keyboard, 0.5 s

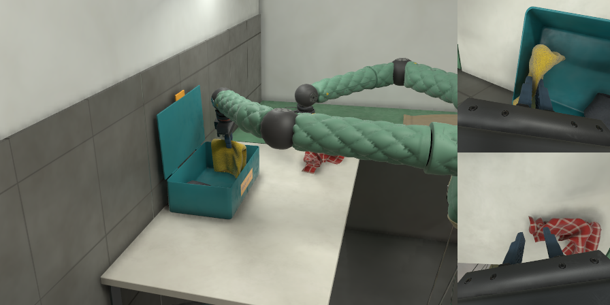R 282 744 1924, 0 100 -1, 3 1 100, 36. L -16 720 1908, 9 95 29, -29 30 -91, 8. Base. Camera 855, -1 37 93, 100 3 0

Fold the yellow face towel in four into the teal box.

R> s1 L> a18 f53 s59 i12 l4 x3
